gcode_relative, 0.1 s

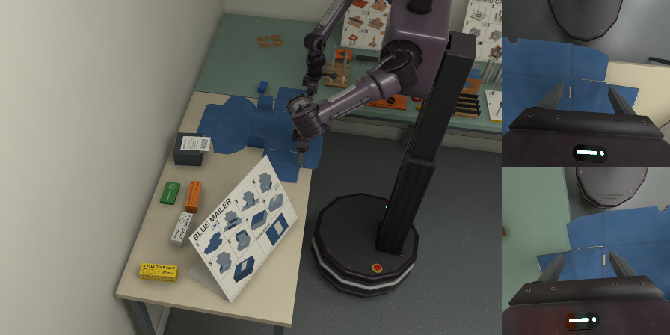R 390 -203 875, 0 5 -100, -11 99 5, 86. L 352 121 873, 1 -5 -100, -12 99 -6, 86. Base. Camera 140 1502 2382, 19 -62 -76, -95 -30 0

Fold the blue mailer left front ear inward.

T1 G91 G1 X-6.7 Y-2.4 Z-9.9
T2 G91 G1 X-7.5 Y0.7 Z-8.4
